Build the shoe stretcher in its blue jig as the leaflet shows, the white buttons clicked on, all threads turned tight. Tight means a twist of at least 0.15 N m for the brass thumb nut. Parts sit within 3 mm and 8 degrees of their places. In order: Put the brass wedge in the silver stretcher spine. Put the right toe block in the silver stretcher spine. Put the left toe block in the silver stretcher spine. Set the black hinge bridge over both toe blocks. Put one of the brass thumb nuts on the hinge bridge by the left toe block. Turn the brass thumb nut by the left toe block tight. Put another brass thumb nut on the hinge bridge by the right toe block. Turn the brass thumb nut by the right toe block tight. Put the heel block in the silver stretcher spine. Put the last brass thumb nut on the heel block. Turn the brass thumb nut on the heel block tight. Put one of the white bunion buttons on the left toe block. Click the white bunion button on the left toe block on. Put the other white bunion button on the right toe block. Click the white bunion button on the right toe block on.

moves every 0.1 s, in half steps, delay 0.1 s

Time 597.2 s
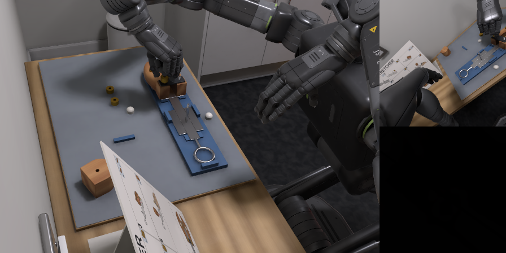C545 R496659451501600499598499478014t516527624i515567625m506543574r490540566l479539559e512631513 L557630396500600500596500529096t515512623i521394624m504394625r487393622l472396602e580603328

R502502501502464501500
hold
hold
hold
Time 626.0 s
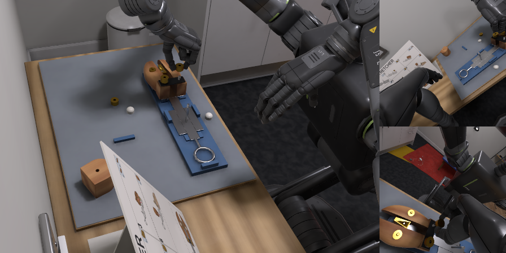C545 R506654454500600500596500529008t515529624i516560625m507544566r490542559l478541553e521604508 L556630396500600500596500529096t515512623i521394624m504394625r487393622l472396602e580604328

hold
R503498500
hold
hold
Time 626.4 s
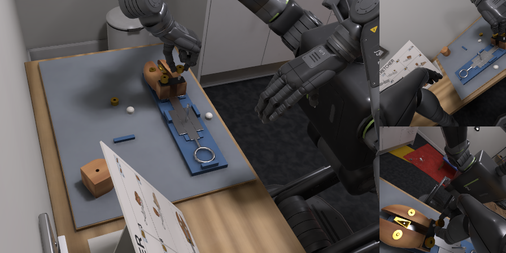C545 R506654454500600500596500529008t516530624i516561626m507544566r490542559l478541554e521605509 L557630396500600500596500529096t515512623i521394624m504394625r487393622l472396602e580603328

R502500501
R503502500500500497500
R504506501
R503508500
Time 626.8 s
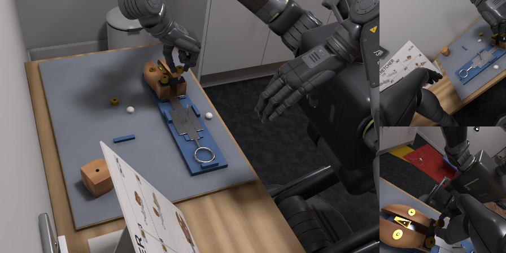C545 R506655454501600500596499529008t516530624i516561626m507544566r490542559l478541554e520605508 L557630396500600500596500529096t515512623i521394624m504394625r487393622l472396602e580603328

R502508501
R502506501
hold
hold
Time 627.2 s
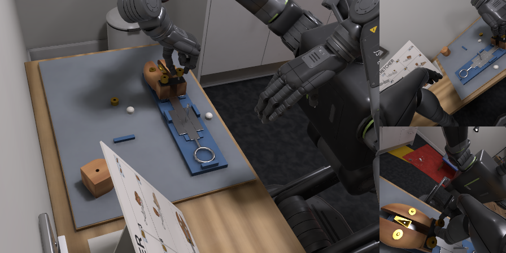C545 R506657454502600500596498529008t516530624i516561626m507544566r490542559l478541554e520606509 L557630396500600500596500529096t515512623i521394624m504394625r487393622l472396602e580603328

hold
R503500500
hold
R502502501500500497500
R502506501
R502510501
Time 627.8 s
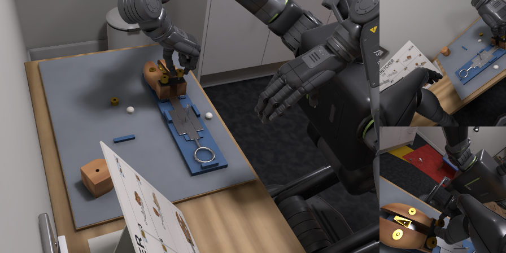C545 R506657454502600500596498529008t516530624i516561626m507544566r490542559l478541554e520606509 L557630396500600500596500529096t515512623i521394624m504394625r487393622l472396602e580603328

R503510500e501498498
R502508501
hold
hold
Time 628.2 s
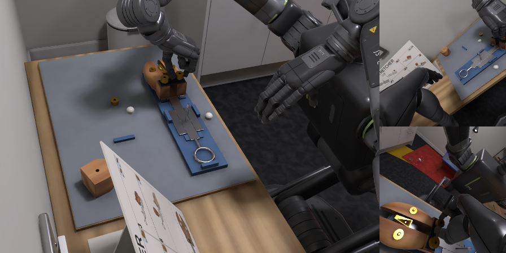C545 R506659454503600500596497529008t516530624i516561626m507544566r490542559l478541554e519607509 L557630396500600500596500529096t515512623i521394624m504394625r487393622l472396602e580604328

hold
R503500500500508500500t501508498i501492498
R503500500502526501500t501509498i501491497m500500499r500500499l501500499
R502500501500550500500t501510498i501490497m500501498r500501498l500501498
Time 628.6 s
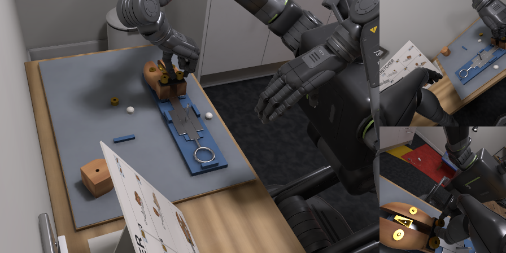C545 R506660454503600500596497526007t516530624i516561626m507544566r490542559l478541553e519607509 L557630396500600500596500529096t515512623i521394624m504394625r487393622l472396602e580603328

R502500501499576502500t501511497i501489496
R503500503499592502500t501512497m500501498r500501498
R503500503500604500500
R502498501498608499500t501511497
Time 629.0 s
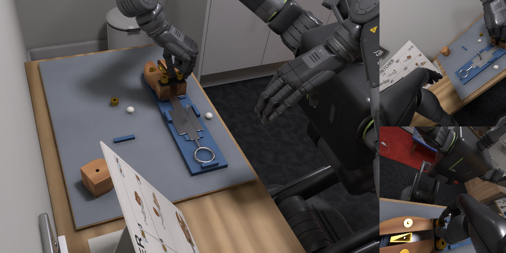C545 R506660454502600499597498478007t515530624i516560625m507545564r490543557l478542552e522608518 L557630396500600500596500529096t515512623i521394624m504394625r487393622l472396602e580604328

R502498501500610500500
R502498501500608500500
R503498503499608502500
R503498503499610502500
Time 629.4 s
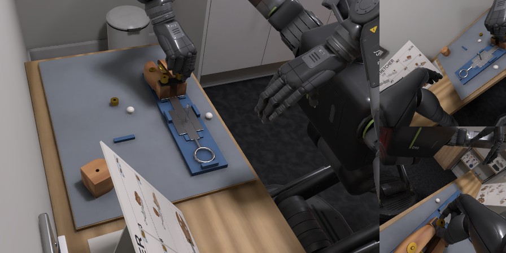C545 R506660454501600499560498420007t515531624i515561625m507545563r490543556l478542551e529610534 L557630396500600500596500529096t515512623i521394624m504394625r487393622l472396602e580604328

R503498503499610502500
R503498500500610500500
R503498500500610500500
R504500501499608502500
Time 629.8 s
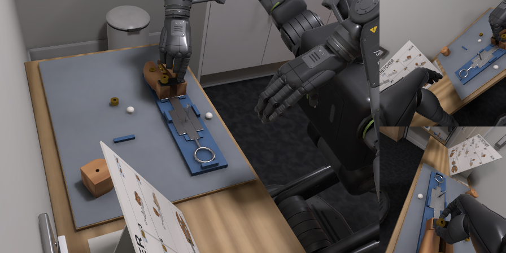C545 R506660454500600499494499400007t515532624i515562626m507545563r490543556l478542551e541609546 L557630396500600500596500529096t515512623i521394624m504394625r487393622l472396602e580604328

R503500503500606503500
R504498501502608501500
R504498498500610500500
R504498498499612502500
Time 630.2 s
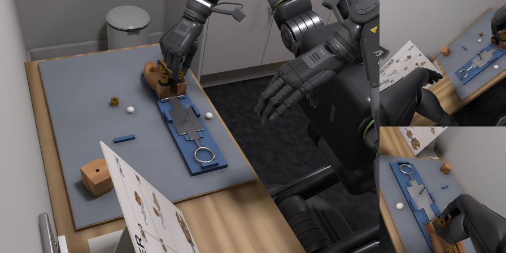C545 R506660454499600500432500427007t515532624i515562626m507545563r490543556l478542551e549600546 L557630396500600500596500529096t515512623i521394624m504394625r487393622l472396602e580604328

R503498500499612502500
R503498500500612503500
R503498500502610501500
R503498500502608501500
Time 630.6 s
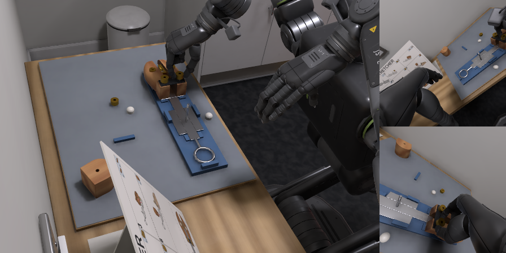C545 R506660454499600500401499490007t515532624i515562626m507545563r490543556l478542551e549588533 L557630396500600500596500529096t515512623i521394624m504394625r487393622l472396602e580604328

R503498500500610500500
R503498500500608500500
R503498500500608500500
R503500500500606500500
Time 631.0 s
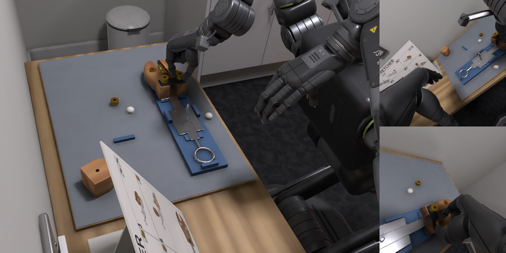C545 R506660454499600500418499557007t516532624i515562626m507545563r490543556l478542551e548578511 L557630396500600500596500529096t515512623i521394624m504394625r487393622l472396602e580604328

R503500500500602500500
R503498500500590500500
R503498500500570500500
R503500500500548500500
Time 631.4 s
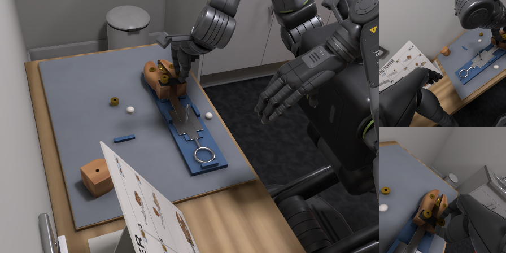C545 R506660454499600501468499595007t516532624i515562626m507545563r490543556l478542551e545577494 L557630396500600500596500529096t515512623i521394624m504394625r487393622l472396602e580604328

R503500500500524500500
hold
hold
R502498501500500500500
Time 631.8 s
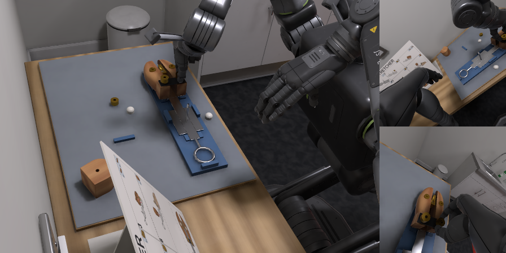C545 R506660454499600502484498599007t516532624i515562626m507545563r490543556l478542551e543578490 L557630396500600500596500529096t515512623i521394624m504394625r487393622l472396602e580603328

hold
hold
hold
R502498501500500500500
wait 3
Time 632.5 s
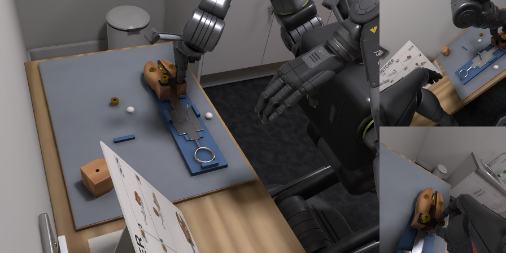C545 R506660454499600502484498599007t516532624i515562626m507545563r490543556l478542551e543578490 L557630396500600500596500529096t515512623i521394624m504394625r487393622l472396602e580604328

hold
R503498500t500504499i501493498
R503498500498496499500t500501500i500500501e487508515
R504494501498480499500t500499500i500501500e478518536
R504488501498460499500t500498500i500501500e467526559
R502484501498434499500t500497500i500501499e468532577
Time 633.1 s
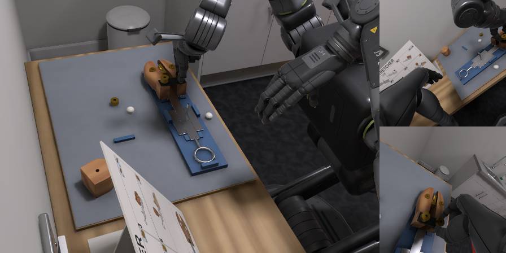C545 R506659454500600502477498597009t516531624i515564626m507545563r490543556l478542551e541579492 L557630396500600500596500529096t515512623i521394624m504394625r487393622l472396602e580604328

R502482501498412499500t500497500i500502499e469540594
R500488503498392499500i500502499e478546606
R502494501498380499500e478564622
R502496501498374499500m500499504r500499502l500499501
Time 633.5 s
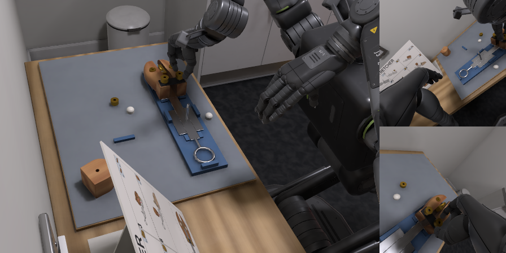C545 R506657454500600501426500568013t516528624i515566625m507545563r490543556l478542551e536586509 L557630396500600500596500529096t515512623i521394624m504394625r487393622l472396602e580604328

R502498501498372499500m500498507r500498506l501497503e487596632
R500496503500370500500t499499500m499498507r500499504l501498505
R500498503499372502500m499500505r500497504l501499505
R502498501499376502500m499500504r500498504
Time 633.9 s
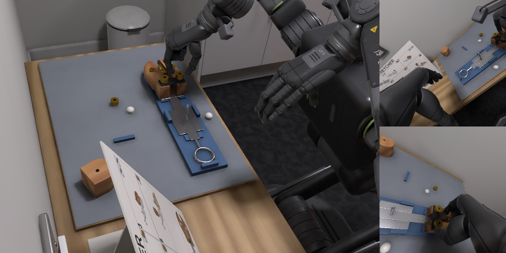C545 R506657454501600501400501491013t516528624i515567625m506543570r490541561l479539556e533602533 L557630396500600500596500529096t515512623i521394624m504394625r487393622l472396602e580603328

R503498500499384502500m500500502l500500503
R503498500500386500500m500500502
R501498498498390499500r500501501
R501498498498388499500r500501501e485562511
